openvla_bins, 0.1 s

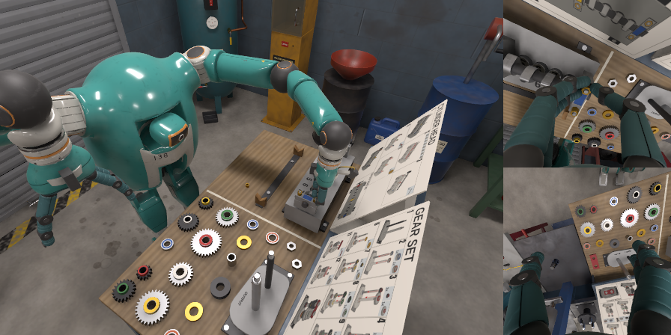R -294 83 519, 0 72 70, 69 -50 52, 126, tips 0 -75 146, 12 74 147, -12 74 147. L 199 92 847, -2 71 70, -18 69 -71, 5, tips 0 13 144, 12 -3 144, -12 -15 147. Base. Camera 1629, 1 -72 -70

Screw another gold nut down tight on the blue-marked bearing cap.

128 128 128 128 128 128 255 128 128 128 128 128 128 128 128 128 128 128 128 128 128 128 21 128 128 128 128 128 128 128 129 128 128 128 128
